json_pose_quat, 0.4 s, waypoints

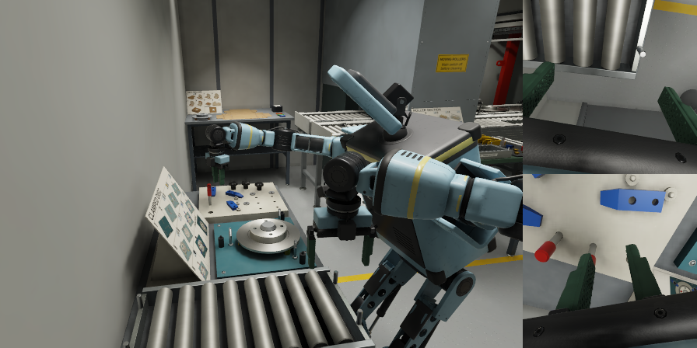R 571 -498 119, -1 0 -100, -44 90 0, 34. L 438 280 198, 0 0 -100, -97 23 0, 110. Base. Camera 774 811 622, -27 -90 -34, -96 29 -1
{"right": {"position": [0.571, -0.498, 0.119], "rotation": [0.003, 0.225, -0.974, -0.001], "gripper": 0.034}, "left": {"position": [0.438, 0.280, 0.198], "rotation": [0.000, 0.620, -0.784, -0.002], "gripper": 0.110}, "base": [0.000, 0.000, 0.000]}

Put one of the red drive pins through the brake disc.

{"right": {"position": [0.571, -0.499, 0.118]}, "left": {"position": [0.438, 0.279, 0.199], "rotation": [0.000, 0.620, -0.784, -0.003]}, "base": [-0.011, -0.058, 0.073]}
